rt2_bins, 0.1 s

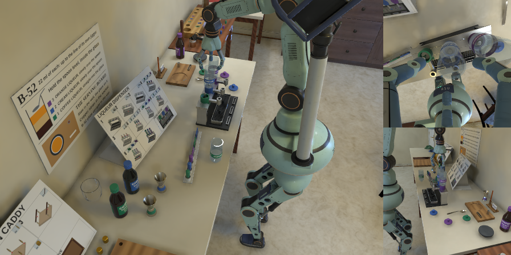R 380 -124 287, 0 0 -100, -73 -68 0, 81, tips 0 -47 147, 44 29 147, -40 23 146. Base. Camera 112 1165 1094, 20 -71 -68, -96 -27 0

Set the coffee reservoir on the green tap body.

0 122 145 131 128 128 155 116 128 128 128 127 127 128 128 128 128 128 128 128
